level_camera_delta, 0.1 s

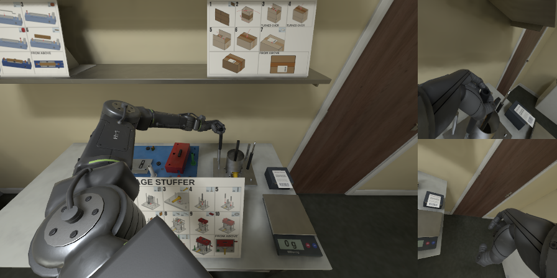R 489 264 76, 1 100 0, 65 0 76, 21, tips 14 16 91, 14 63 91, 6 37 63, -8 34 55, -18 32 50. L 80 454 579, 78 52 -35, -42 1 -91, 0, tips 17 -34 91, 17 -40 92, 5 -38 53, -8 -35 50, -18 -34 46. Base. Head 41 40. Camera 775, 0 65 76, 100 0 0

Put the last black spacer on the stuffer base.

R500500500500500500501t499500500i500501500m500500500r500500500l500500500 L500540500500500500500t499489494i501508494m500501502r500500500l500500500 B500500500 E500500
